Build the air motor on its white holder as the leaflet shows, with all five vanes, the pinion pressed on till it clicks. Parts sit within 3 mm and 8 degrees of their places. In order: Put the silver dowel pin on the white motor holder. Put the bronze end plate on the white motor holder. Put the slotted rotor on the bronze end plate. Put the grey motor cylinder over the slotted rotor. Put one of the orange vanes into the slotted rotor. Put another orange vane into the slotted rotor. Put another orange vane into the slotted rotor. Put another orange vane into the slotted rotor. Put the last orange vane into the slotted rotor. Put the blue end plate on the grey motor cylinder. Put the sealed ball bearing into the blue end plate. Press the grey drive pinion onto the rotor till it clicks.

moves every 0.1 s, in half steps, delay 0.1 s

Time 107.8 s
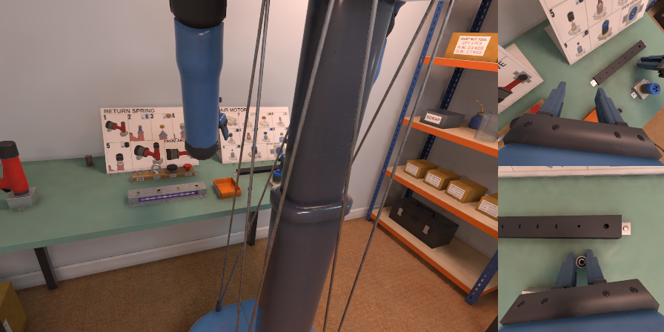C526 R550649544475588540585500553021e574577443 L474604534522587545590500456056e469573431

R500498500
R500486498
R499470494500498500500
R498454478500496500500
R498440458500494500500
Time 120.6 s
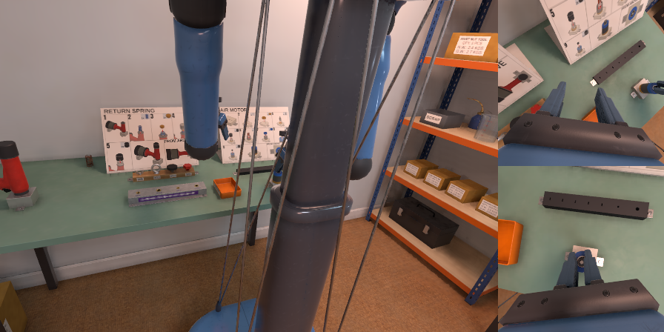C526 R541632517470589536576500565016e579575419 L474604533522587545590500456056e469573431

R502514500
R502510498
R502504498
R502498500
R502494500
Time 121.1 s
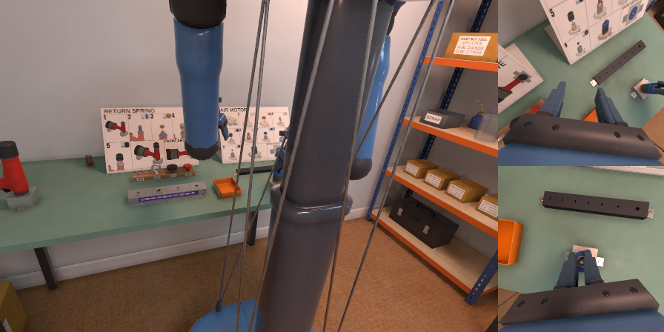C526 R541632517470589535576500565016e580575419 L474604534522587545590500456056e469573431

R500492500
R500494498
hold
hold
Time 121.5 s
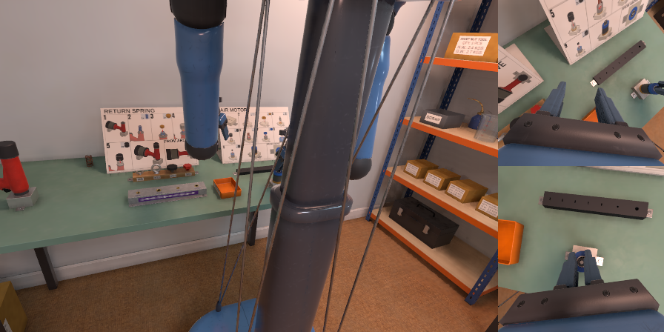C526 R541631517471589534576500565016e580575420 L474604534522587545590500456056e469573431

hold
hold
R502500500
R502502500500500500514
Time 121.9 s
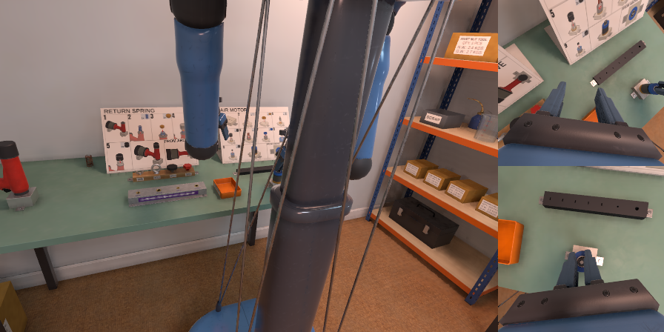C526 R541631517471589535576500565016e580575419 L474604534522587545590500456056e469573431

hold
R500502500
hold
hold
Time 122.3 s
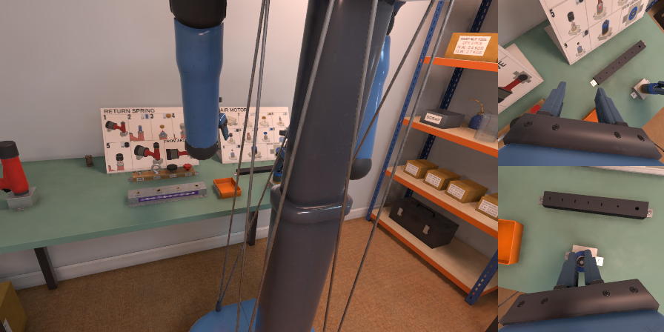C526 R541631517471589535576500565020e579575420 L474604534522587545590500456056e469573431

hold
hold
hold
R498482496500498500500
R491464493500496500536
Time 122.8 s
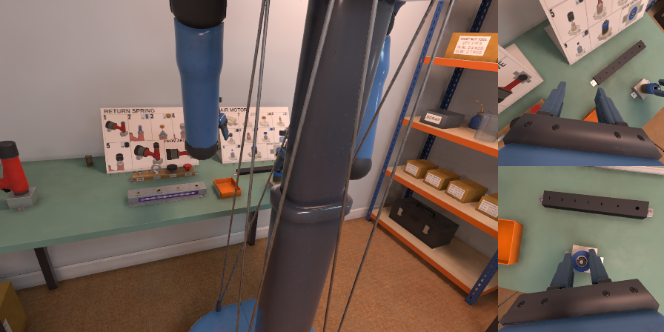C526 R541631517471589535576500565030e579575420 L474604534522587545590500456056e469573431

R476450480502486502500
R461440467502474504500
R452440458502468504500
R450446454502464504500
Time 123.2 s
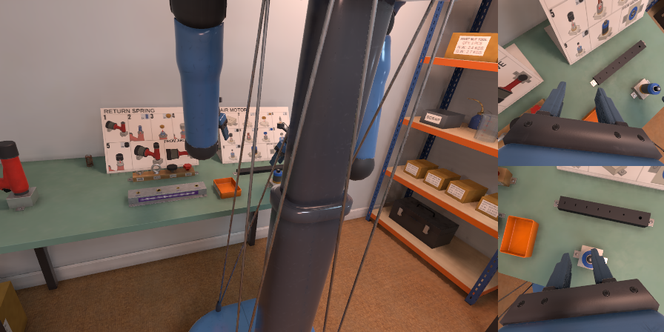C526 R536621513466588532569500573046e581574418 L474604534522587545590500456056e469573431

R452456456502466504500
R461466463500472504500
R474476474500480504500
R485486485500488502500
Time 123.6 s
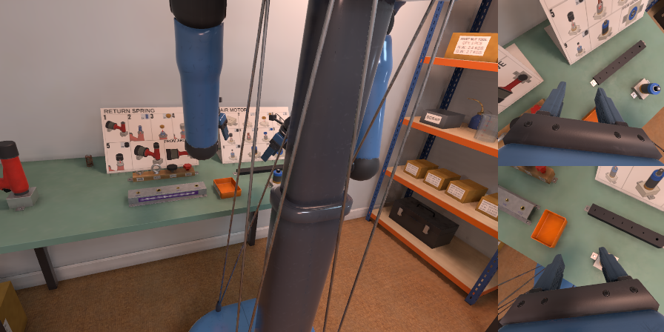C526 R526611503457587524549500587066e584574418 L474604534522587545590500456056e469573431

R491494493
R496498496500498500500
hold
hold
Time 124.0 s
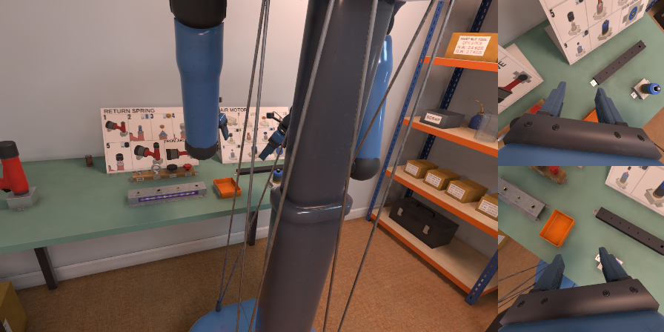C526 R524609501455587522544500590066e585574418 L474604534522587545590500456056e469573431

hold
hold
hold
hold
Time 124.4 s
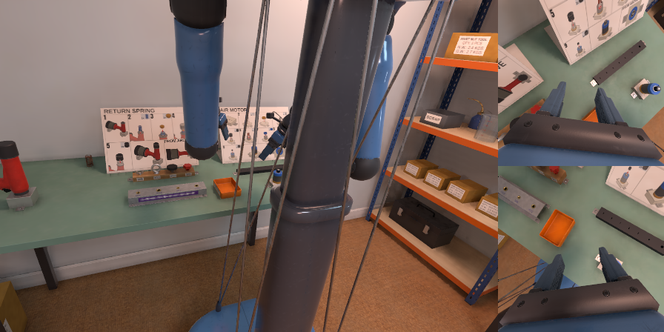C526 R524609501455587522544500590066e585574418 L474604534522587545590500456056e469573431

R500500500
hold
hold
hold
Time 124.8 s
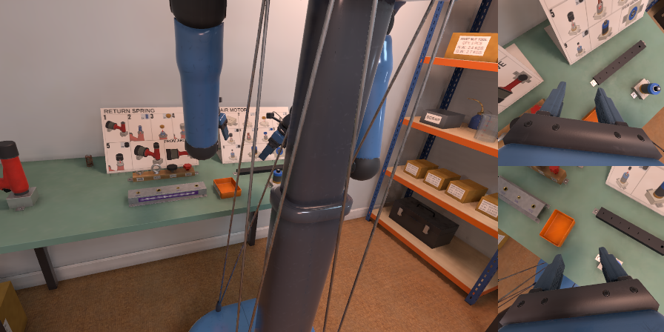C526 R524609501455587522544500590066e585574418 L474604534522587545590500456056e469573431

done
